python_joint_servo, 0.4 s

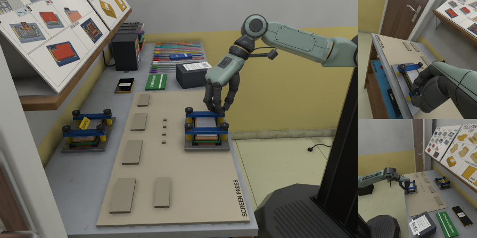R joints 32 -10 117 26 -79 -43, 461 -116 74, 2 1 -100, 98 20 2, 14, tips 18 39 148, 32 70 150, 9 74 150, -13 52 68. Torso joints 731. Base. Camera 853 602 504, -28 -82 -50, -94 34 -3
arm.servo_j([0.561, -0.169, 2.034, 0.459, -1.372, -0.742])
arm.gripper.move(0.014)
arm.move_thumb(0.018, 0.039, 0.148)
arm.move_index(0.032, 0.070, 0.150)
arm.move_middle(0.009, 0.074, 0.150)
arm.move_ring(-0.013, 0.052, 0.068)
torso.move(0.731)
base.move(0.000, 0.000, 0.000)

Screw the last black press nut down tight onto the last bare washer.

arm.servo_j([0.439, -0.237, 2.095, 0.189, -1.222, -0.294])
arm.gripper.move(0.000)
arm.move_thumb(0.024, 0.073, 0.133)
arm.move_index(0.028, 0.054, 0.144)
arm.move_middle(0.007, 0.055, 0.141)
arm.move_ring(-0.013, 0.051, 0.068)
